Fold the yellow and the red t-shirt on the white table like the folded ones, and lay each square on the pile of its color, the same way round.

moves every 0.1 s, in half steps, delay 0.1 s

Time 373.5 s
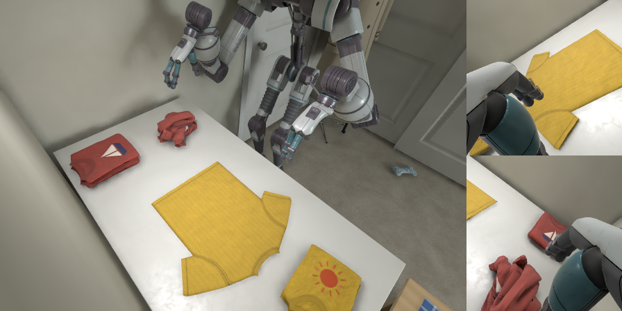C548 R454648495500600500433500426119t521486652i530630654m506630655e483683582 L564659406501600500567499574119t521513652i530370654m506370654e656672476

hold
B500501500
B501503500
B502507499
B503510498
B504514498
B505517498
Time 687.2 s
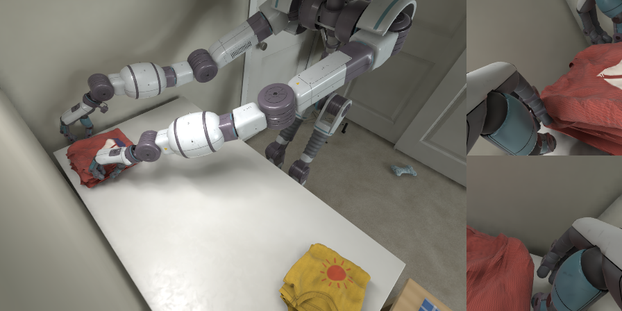C548 R345696445487599494409486460024t521536653i530580654m506580654e470647523 L389697396462593496592538511014t522459654i530424655m506425654e540623415

R512500486 L486498511e485502526
R514498485 L487498509
R515498483 L488500512
R514500485 L489500508
R511500487 L492500507
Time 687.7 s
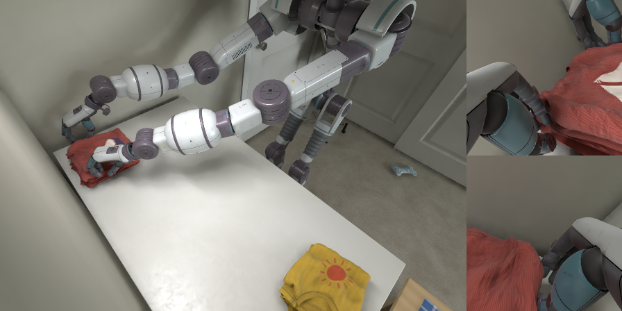C548 R348696442487599494409486460024t521536653i530580654m506580654e472650522 L385697399463593496592538511014t522459654i530425655m506425654e537624421

R506502492 L496502505
hold
hold
hold
R496500505 L504500497
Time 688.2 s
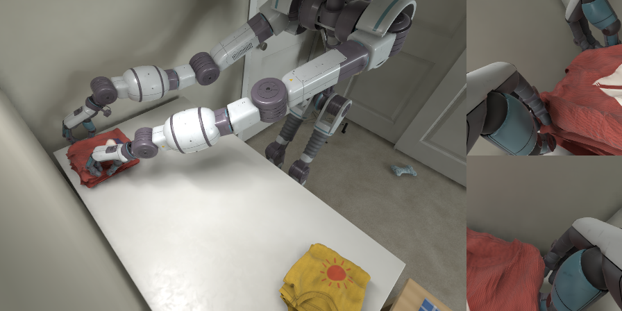C548 R349696440487599494409486460024t521536653i530580654m506580654e473650521 L385698399463593496592538511014t522459654i530425655m506425654e535624424

R491500509 L508500493
R486498515 L517498484
R485496517 L526498479
R488494514 L530496479
R494492508 L529494481e535502446
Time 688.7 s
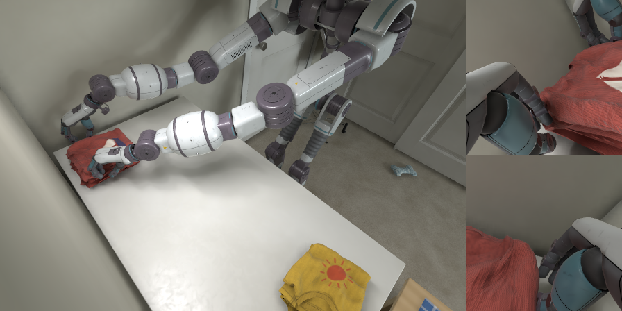C548 R346696444488599494409486460024t521536653i530580654m506580654e471649522 L388697396462593495592538511014t522459654i530425655m506425654e539623416

R499488506 L528490485e535504452
R502484505 L526486488e533502456
R503480504 L523480489e531496455
R501472503 L525476490
R504468502 L526472493
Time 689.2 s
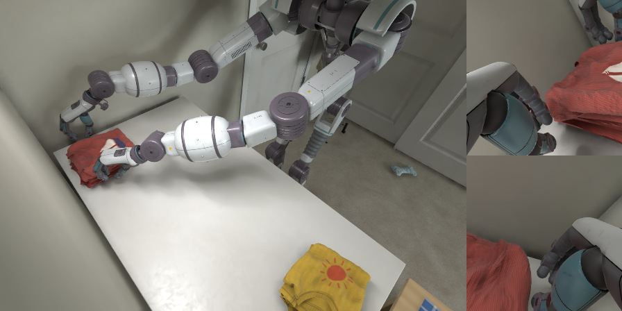C548 R346692445487599494409486460024t521536653i530580654m506580654e471649524 L395694392462593495592538511014t522459654i530425655m506425654e548623403

R502462501 L524466496
R504462502 L524466501
R503464504 L521468502
R503470504 L514476503
R502480501 L507484504
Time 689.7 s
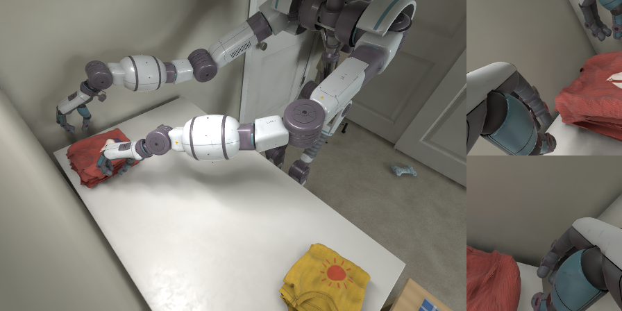C548 R347682446487599494409486460024t521536653i530580654m506580654e470648525 L401685392462593496592538511014t522459654i530425655m506425654e557622393

hold
hold
hold
hold
hold
hold
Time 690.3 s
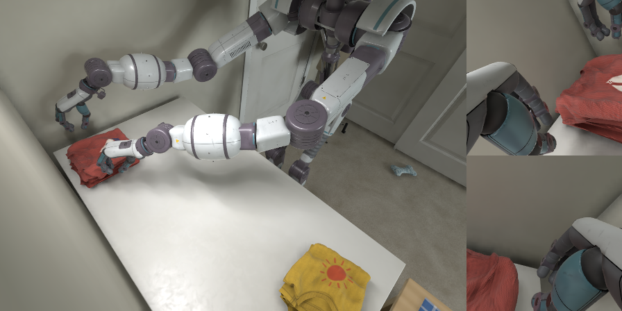C548 R347680446487599494409486460024t521536653i530580654m506580654e470648525 L402684392463593496592538511014t522459654i530425655m506425654e558621391

R506496501t500496500i500504500m500504500 L507498499500498500500t500503500i500497500m500497500
R514492503499498502500t500492500i500508500m500508500 L513494500t500506500i500494500m500494500
R527486504498498504500t500490500i500510500m500510500 L529492501500498500500t500509500i500491500m500491500
R539482508498496504500t500489500i500511500m500511500 L541488502500496500500t500511500i500490500m500490500
R553474510497494505500t500489500i500511500m500511500 L555484502500492500500t500511500i500489500m500489500e552512463
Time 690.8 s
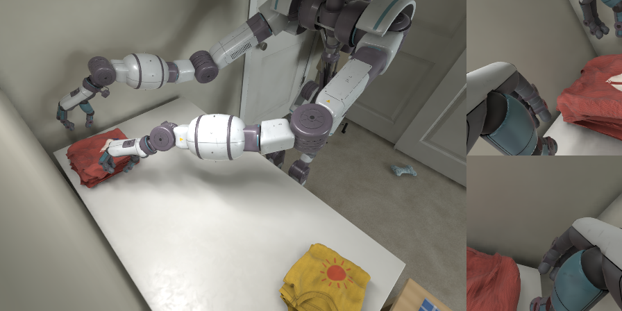C548 R351678446486599493410484459041t521527653i530589654m506589654e471651528 L406683392463593495592538512029t521467654i530417655m506417654e561623389

R564470511496494507500t500488500i500511500m500511500 L563478504500492500500t500511499i500489500m500489500
R570472512496494507500t500488500i500511500m500511500 L569478505500492500500t500511500i500489500m500489500
R572478513497494505500t500489500i500511500m500511500 L571484506500492500500t500512500i500489500m500489500
R572480513496494507500t500489500i500511500m500511500 L568482507500492500500t500512500i500489500m500489500
R572484513496494507500t500489500i500511500m500511500 L567484509501492498500t500511500i500489500m500489500
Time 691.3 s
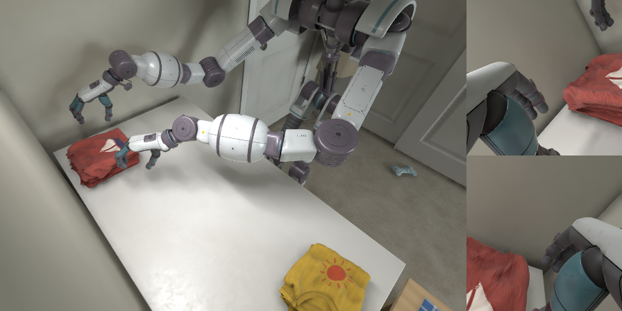C548 R369671450479597489414476455077t521510653i530607654m506607654e479664540 L424678393463592492590538519064t521484654i530399655m506399654e578628379

R571488515496494505500t500489500i500510500m500510500 L568486511501492498500t500511500i500489500m500489500e555506474
R573488516496496505500t500489500i500509500m500510500 L570488512501492498500t500511500i500490500m500489500e554504476
R573490514496496505500t500490500i500506501m500511500 L570486512501494498500t500511500i500490500m500489500e554506477
R573490514496494507500t500490499i500507500m500511500 L570488512501494498500t500511500i500490500m500490500e552506481
R573492516496494507500t500493499i500505500m500508500 L569490514501494498500t500511499m500490500e551506483
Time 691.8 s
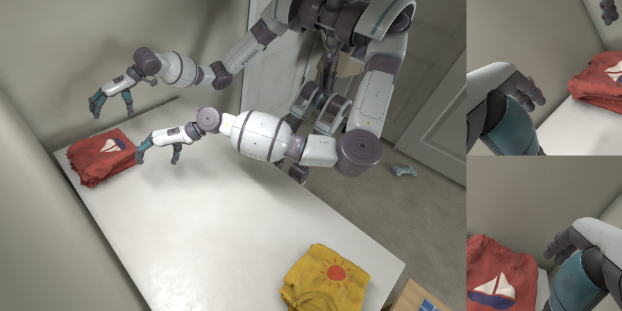C548 R386667453474595484417469453108t521493653i530622655m506623655e489675551 L440674396463592490589538525096t521500654i530384655m506383654e593631372

R574492517496494505500i500506499 L568488516498492499500t500510498i500491499m500490500e548504484
R576494517496494505500i500504499 L570492517499492497500i500493499
R574494517497496505500 L569492518501494498500
R574496517496496507500 L567490517501494498500
R573498516495494506500 L565492517501494498500e543502490
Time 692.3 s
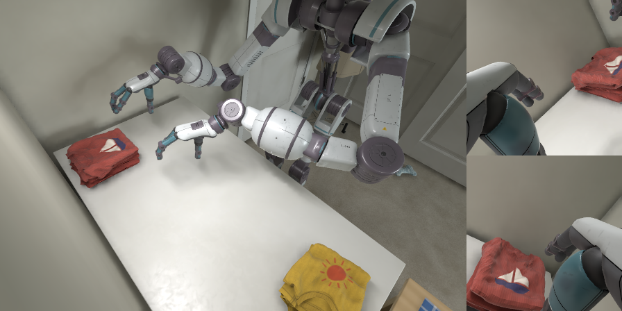C548 R408664458467592479422461450119t521487652i530630654m506630655e500683562 L461670401464592487587538532119t521514652i530371654m505370655e607633368

R563500513 L556496517501494498500e536498491
R550498511498496504500 L545496513
R532500507 L530500508499498497500
R521504503 L517502506501498498500
R509502500500500500500 L507502504
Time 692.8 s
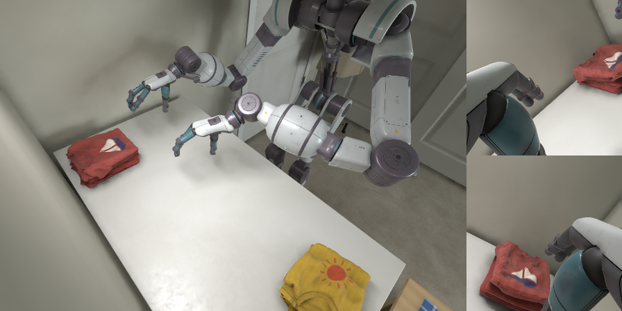C548 R421664461464590475426456449119t521486652i530630654m506630655e510688571 L474669404465593485586538535119t521514652i530371654m505370654e617633366

hold
L500500500
hold
hold
hold
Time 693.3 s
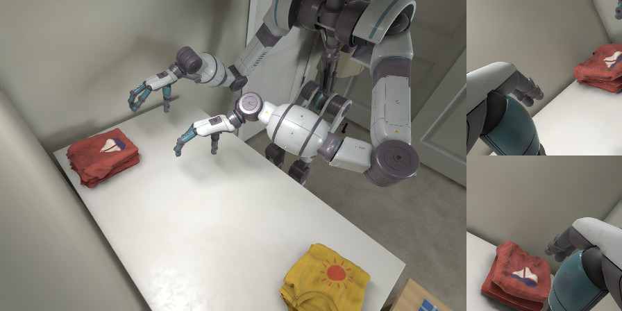C548 R422664461464590475426456449119t521486652i530630654m506630655e511689571 L474669404465593486586537536119t521514652i530371654m505370654e617634366

hold
hold
hold
hold
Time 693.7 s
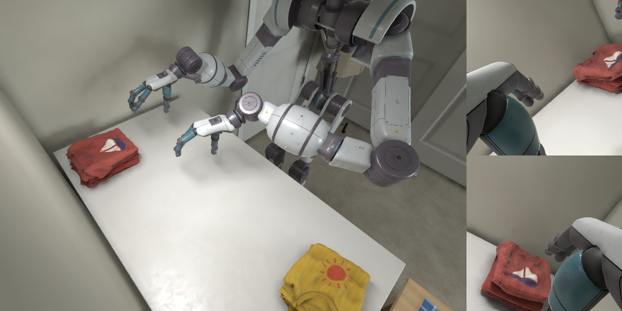C548 R422664461464590475426456449119t521486652i530630654m506630655e511689571 L474669404465593486586537536119t521514652i530371654m505370654e617634366

hold
hold
hold
hold
hold
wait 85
done
